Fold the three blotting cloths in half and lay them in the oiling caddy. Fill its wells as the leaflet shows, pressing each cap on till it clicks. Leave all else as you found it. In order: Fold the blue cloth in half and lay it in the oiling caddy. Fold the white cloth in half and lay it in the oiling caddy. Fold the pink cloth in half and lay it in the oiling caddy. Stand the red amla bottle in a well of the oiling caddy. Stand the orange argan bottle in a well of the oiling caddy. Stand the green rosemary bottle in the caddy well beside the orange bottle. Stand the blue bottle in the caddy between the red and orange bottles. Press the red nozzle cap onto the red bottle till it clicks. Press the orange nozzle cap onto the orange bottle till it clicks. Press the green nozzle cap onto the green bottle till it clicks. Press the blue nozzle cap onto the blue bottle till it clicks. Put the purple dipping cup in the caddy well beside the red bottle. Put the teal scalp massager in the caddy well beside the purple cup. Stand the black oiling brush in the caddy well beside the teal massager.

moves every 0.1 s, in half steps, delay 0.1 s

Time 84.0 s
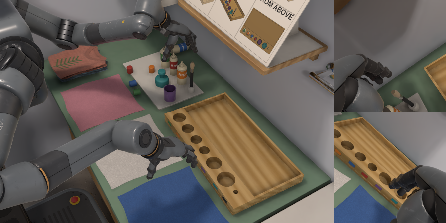C544 R497711422500600499584500554096t517487622i529606624m506607625r482607621e412641350 L506691527500600499415500447096t517513622i529394623m506393625r482393621e409682544

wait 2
R501500503 B500500498
L502500496 B500500497
R500500504 L503500493500502500500 B500500495
R500500504500498500500 L503500493 B500500493
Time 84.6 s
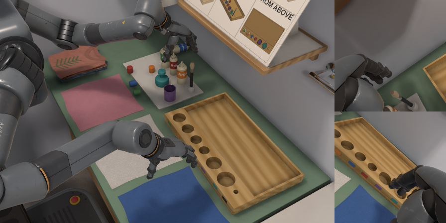C544 R497711422500600499585500553096t517487622i529606624m506607625r482607621e412641350 L507691526500600499415500448096t517513622i529394623m506393625r482393621e409682543

R501500507 L503500493 B500500491
R502500510500498500500 L503498493500502500500 B500500490
R504500512500496500500 L502498494 B500500489
R505500515500496500500 L502500494 B500500488
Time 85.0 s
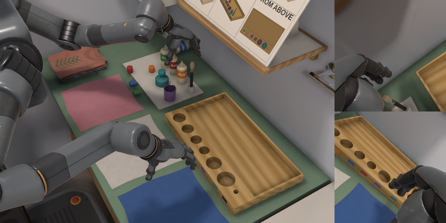C544 R496711420500600499585500552096t517487622i529606624m506607625r482607621e411642349 L509691520500600499413500452096t517513622i529394623m506393625r482393621e412682542

R507500520500496500500 B500500487
R507500520500496500500 L502500496 B500500486
R506498522500494500500 L502500494500502500500 B500500485
R507498525500494500500 B500500484
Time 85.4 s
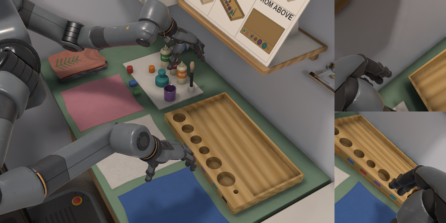C544 R496711419500600499586500552096t517487622i529606624m506607625r482607621e411642347 L512691514500600499411500455096t517513622i529394623m506393625r482393621e415682539

R509500525500494500500 L502500496 B500500484
R508500527500494500500 B500500483
R508500527502494501500 L501500498 B500500483
R508500527503494499500 L501498498 B500500483
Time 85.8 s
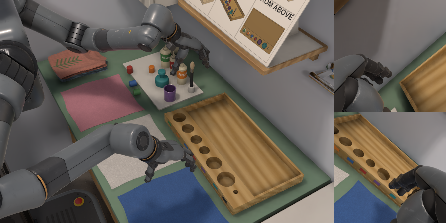C544 R496711419500600499586500551096t517487622i529606624m506607625r482607621e412642346 L514691506500600499408500461096t517513622i529394623m506393625r482393621e419681537

R507500529501494498500 B500500483
R509498530500494500500 L498500499 B500500482
R509500530500492500500 B500500483
R509500530500492500500 B500500484
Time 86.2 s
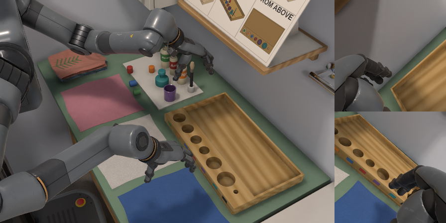C544 R496711418500600499586500551096t517487622i529606623m506607625r482607621e412642344 L516691497500600499406500466096t517513622i529394623m506393625r482393621e423681534

R509500530500494500500e539492505 L499500502 B500500484
R507500529500494500500e535488504 B500500484
R508498527500494500500 L498500504 B500500485
R509498525500494500500 L500500504 B500500487
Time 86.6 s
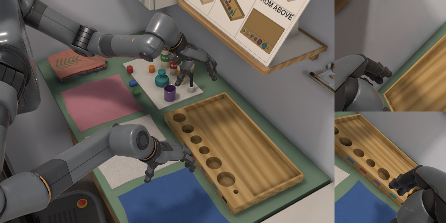C544 R496711419500600499586500551096t517487622i529606623m506607625r482607621e415640343 L518691491500600499404500470096t517513622i529394623m506393625r482393621e427681531

R509500525502494501500 L500498506 B500500488
R507500525503494499500 B500500489
R506500522501494498500 L498500504500498500500 B500500490
R505500519500496500500 L498500506 B500500491
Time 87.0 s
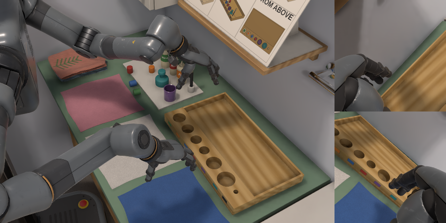C544 R496711419501600500585500552096t517487622i529606623m506607625r482607621e416640342 L519691486500600499404500474096t517513622i529394623m506393625r482393621e429682530

R504500517500496500500 L500500506 B500500493
R505500515500496500500 L499500508 B500500494
R505498515 L499500508500498500500 B500500496
R502498512500498500500e514498503 L499500508 B500500497
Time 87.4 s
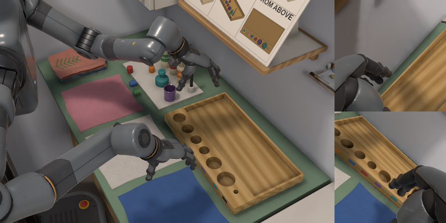C544 R497711420501600499585500553096t517487622i529606623m506607625r482607621e418640342 L519691484500600499403500475096t517513622i529394623m506393625r482393621e430682529

R501500507e510494502 L499500508500498500500
R502500505 L497500507
R501500507500498500500 L498500506
L498500504
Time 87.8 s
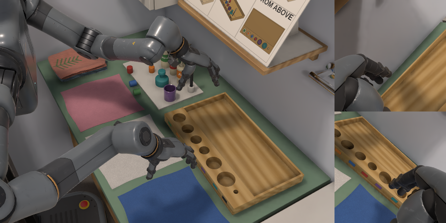C544 R497711421500600499585500553096t517487622i529606623m506607625r482607621e419640342 L519691485500600499403500474096t517513622i529394623m506393625r482393621e430682529

hold
R500500500 L499500502
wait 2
L501500498
hold
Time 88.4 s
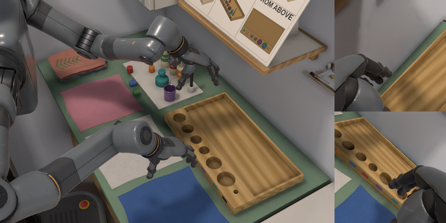C544 R497711422501600499584500554096t517487622i529606623m506607625r482607621e420640342 L519691486500600499403500474096t517513622i529394623m506393625r482393621e430682530

L500500500
hold
hold
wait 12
R503500493t500502501i500498501m500498500r500498500 L495504491t500498501i500502501m500502500r500502500
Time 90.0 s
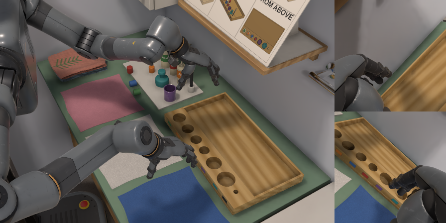C544 R497711422501600499584500554096t517487622i529606623m506607625r482607621e420640342 L519691486500600499403500474096t517513622i529394623m506393625r482393621e430682530

R508502482t500507502i499493501m500492500r501492500 L491508481500498500500t500493502i499507501m500508500r501508500e503498503
R511504472500502500500t500511501i499489501m500488500r501488500 L485512468500496500500t500489501i499511501m500512500r501512500e506492507
R516506466t500510501i499488500m500488500r501489500 L480518459500494500500t500490501i499512500m500512500r501512500e507490505
R519510458500502500500t500512500i499489500m500488500r501488500 L476524449500494500500t500488500i499512500m500512500r501512500e510488502
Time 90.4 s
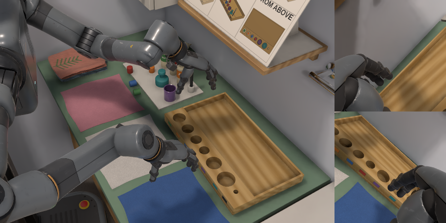C544 R499711418500600499585500553089t517493624i528599625m506600625r483599621e419638342 L517693482500600499404500473089t517507624i528401625m506400625r483400621e431682530

R522512453500504500500t500512500i499488500m500488500r501488500 L472530441500494500500t500489500i499512500m500512500r501512500e513486499
R522514451t500512500i499488500m500488500r501488500 L471532440500492500500t500488500i499511500m500512500r501512500e516482498
R520516452500502500500t500504500i500498500m500499500r501494500 L471534440500492500500t500495500i500505500m500505500r500505500e518480494
R518516457500502500500t500515499i499492499m500496499r500496500 L472536443500492500500t500496500i500504500m500505500r500504500e518480488
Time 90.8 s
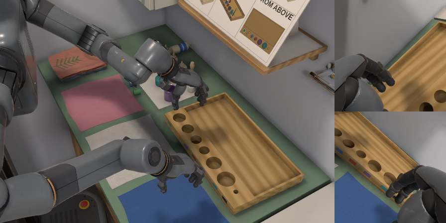C544 R503714410500600500586500552064t517506624i527586625m506587625r484586621e418635341 L512699471500600500405500468064t517494624i527414625m506413625r484413621e433679530

R516516461500504500500t500502500i500498500m500497500r500498500 L471536445500492500500t500497500r500502500e516482483
R514518465i500498500m500499500 L469538444500494500500t500496500e508494471
R513520469500502500500t501512499i499492500m500494500 L469540444500494500500t500494500i500504500m500502500e499506461
R512520470500502500500t500499500i500501500m500498500 L467540443499494502500t500499500i500501500m500501500e494512456
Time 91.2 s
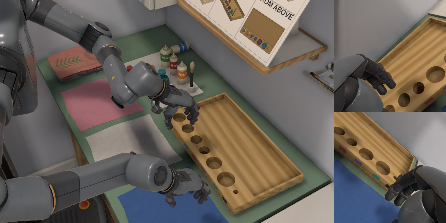C544 R507718400500600500587500550050t517514624i527580625m506582624r484581621e418633341 L504708457500600500408501462052t517488624i527420625m506420625r484419621e436676526

R510520472500502500500i500501500 L466540441499494502500e500502459
R509522473m500501500 L465542438500494500500i500498500e511482463
R508524475 L463544437500494500500m500499500e517470464
R507528479500502500500 L465546442498494499500e514472460
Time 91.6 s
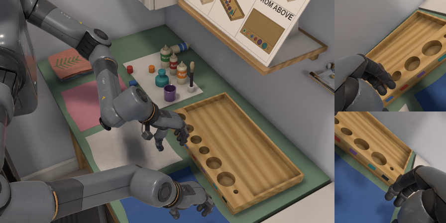C544 R509723393500600500587500549048t517515624i526579625m506579624r484581621e419634342 L496717443500600500409500458049t517487624i526421625m506420625r484419621e437675516

R508532482 L469548448498496499500e510476459
R506536485 L476552460500496500500e507478462
R502538490 L483554473500496500500e506480466
R500540496 L492550488498496499500e503484477
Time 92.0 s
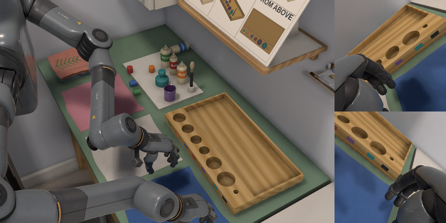C544 R511730389500600500588500548050t517513624i527580625m506580624r484581621e419639342 L489729432500600501411500454051t517487624i527420625m506420625r484419621e439669507

R500540500 L499544497e503488486
R499536502 L500536500e502492490
R499530502 L499528502e501496492
R499516502 L500514500
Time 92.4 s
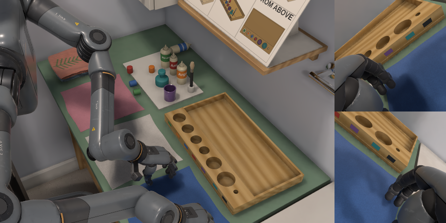C544 R511739388500600500588500548050t517513624i527580625m506580624r484581621e419648343 L488739430500600500412500452051t517487624i527420625m506420625r484419621e440667503

hold
R500498500
hold
hold
hold
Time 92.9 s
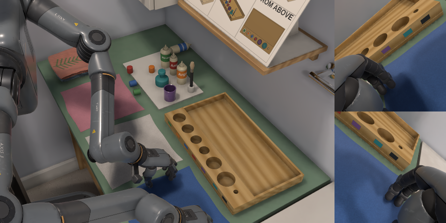C544 R511741388500600500588500548050t517513624i527580625m506580624r484581621e419650343 L488741430500600500412500452051t517487624i527420625m506420625r484419621e440666502

R501500498 L498500499
R499502497 L497502497
R500504496 L496504494
R500506496 L496506494
R500506496 L495506496
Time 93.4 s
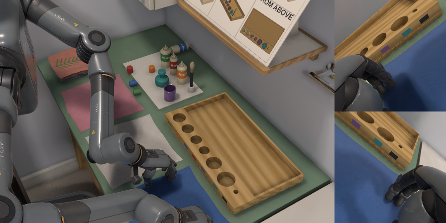C544 R511741387500600500588500548050t517513624i527580625m506580624r484581621e419650343 L488741430500600500412500452051t517487624i527420625m506420625r484419621e439667502

R500508494 L497506497
R502510496
R500510500
L498500499
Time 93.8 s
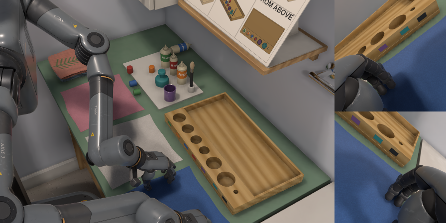C544 R511743386500600500588500548050t517513624i527580625m506580624r484581621e419651344 L487742429500600500412500452051t517487624i527420625m506420625r484419621e439667501

hold
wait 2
L500498500
Re499502497 Le504504502
R500498500e500502496 Le507510505
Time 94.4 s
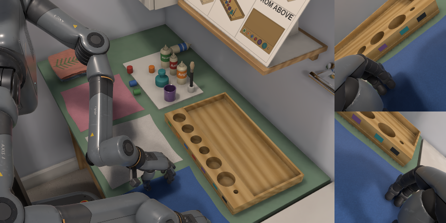C544 R511744386500600500588500548050t517513624i527580625m506580624r484581621e419652344 L487742429500600500412500452051t517487624i527420625m506420625r484419621e439667501

Re500502494 Le510516508
Re500500494 Le510520508
R500500500e502500494 Le510524508
Re502498496 Le508522508
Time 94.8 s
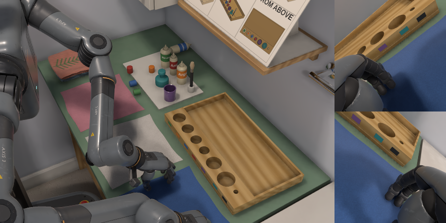C544 R511744386500600500588500548050t517513624i527580625m506580624r484581621e419652343 L487742429500600500412500452051t517487624i527420625m506420625r484419621e440671502

R500500500e503498497 L500500500e507518505
Re503498499 Le506514502
R498502499 L500502500
hold
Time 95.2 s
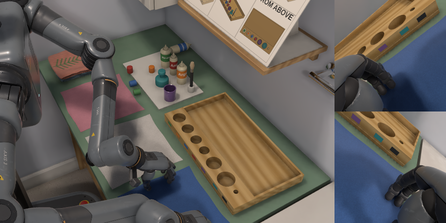C544 R511744386500600500588500548050t517513624i527580625m506580624r484581621e419652342 L487742429500600500412500452051t517487624i527420625m506420625r484419621e442675504

R500500500
hold
hold
hold
R500502500 L498502499e505492498
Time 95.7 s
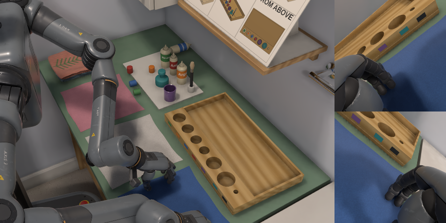C544 R511744386500600500588500548050t517513624i527580625m506580624r484581621e419652342 L487743429500600500412500452051t517487624i527420625m506420625r484419621e442675504

R500504500 L498506499e507486499
R500506500500502500500 L500508500e506486496
Rm500500501 L501508498499500502500e502494496
R498508499t500501500 L501506498
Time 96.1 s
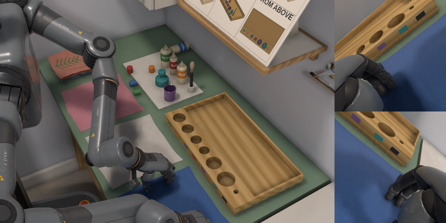C544 R511744386500600500588500548051t517513624i527580625m506580624r484581621e419653342 L487744429500600500412500452051t517487624i527420625m506420625r484419621e443673503

R498510499 L500508500
R498510499t500502500
Rm500501501
L503502499
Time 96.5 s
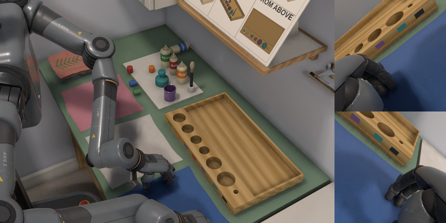C544 R512744387501600500588499547051t516512624i527580625m506579624r484581621e419653342 L487745428500600500412500453051t517487624i527420625m506420625r484419621e443673503

Rt501503500m500502501
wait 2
R498508499t501504500 L501502498
R498506499 L501504498
Rm500502501 Lm500501500
Lt500499500
hold
Rm500502501
hold
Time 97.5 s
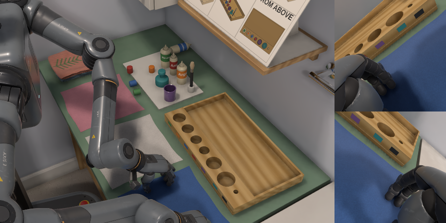C544 R511744386501600500588499547049t517514624i527580625m506580625r484581621e419653342 L487745428500600500412500452051t517487624i527420625m506420624r484419621e443673502

hold
Rt500506500i500495500m500495500r500495500 Lt500495500i500505500m500505500r500505500
Rt500505500
Rm500495500r500495500 Lr500505500
R498506499t500505500i500495500m500494500r500495500 Lt500495500i500505500m500505500r500505500
Ri500495500r500495500 L500504500i500505500m500505500r500505500
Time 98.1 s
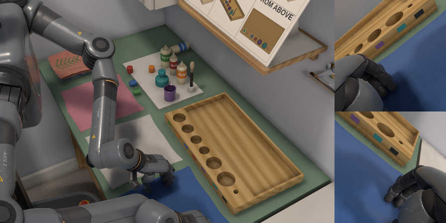C544 R512744387501600500588499547044t517516624i526575625m506578625r485576621e419653342 L487745428500600500412500452045t517485624i526424625m506423625r485424621e443673502

Ri500495500m500494500r500495500 Lt500495500i499505500m500505500r500505500
Rt500505500i500495500m500500499r500495500 Lt500495500i499506500m500505500r500505500
Rt500505500i500495500r500495500 Lt500495500i499506500m500505500r500505500
Rt500505500i500495500r500495500 Lt500494500i499507500m500505500r500505500
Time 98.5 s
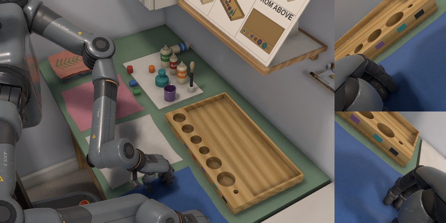C544 R512744387501600500588499547036t517520624i525569625m506576625r485569621e419653342 L487745428500600500412500452037t516481624i526426625m506428625r485431621e443673502

Rt500506500i500495500r500495500 Lt500494500i500503499m500505500r500505500
Rt500506499i500495500r500494500 Lt500494500m500505500r500505500
Rt500507499i500495500r500494500 Lt500494500m500505500r500505500
Rt501507499i500495500r501494500 Lt500494500m500505500r500505500
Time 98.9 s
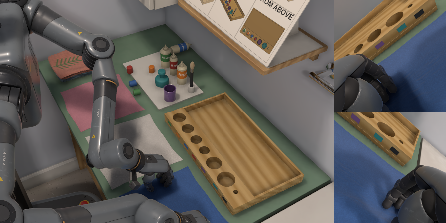C544 R511744387500600500588500547031t516522624i525563625m506576624r486564621e419653342 L487745428500600500412500453028t516476624i526429625m506434625r486436621e443673502

Rt501502500i499495500r501494500 Lt500493499m500506500r500505500
Ri499494500r501494500 Lt501492499m500506499r500505500
Ri499493500r501494500 Lt501492499m500506499r500506500
Ri499492499r501494500 Lm500506499r500506500
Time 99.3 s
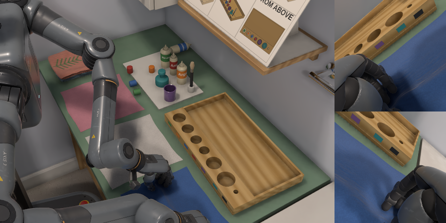C544 R511744387500600500588500547028t516523624i525559626m506576624r487556621e419653342 L487745428500600499412500453020t516471624i526430624m506439625r487443621e443673502

Ri499491499r501494500 Lt501499499r501506500
Rt500504499i500495498r500501500 Lm500505500r501506500
Rt501518496i499489496m500496500r499508499 Lm500504500r500505500
Rt503531490i499483492m500492498r499508499 Lm500504500
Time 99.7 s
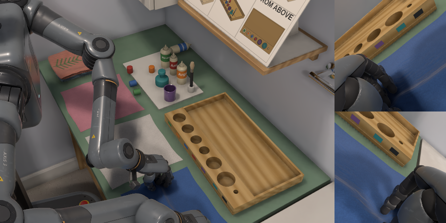C544 R511744387500600500588500547023t517525624i524551625m506576624r487551621e419653342 L487745428500600499412499453016t517470623i526430624m506445624r487450621e443673502

Rt504538484i499481490m500489497 Lm500505500
Ri499484492m500489498r500500501 Lm500505500
Rt505525488i499482492r500498500 Lt500494499i500503500m500501499r499491500
Rt506523489i498481491m500496500r500497500 Lt502479494i499511498m500505497r499492500
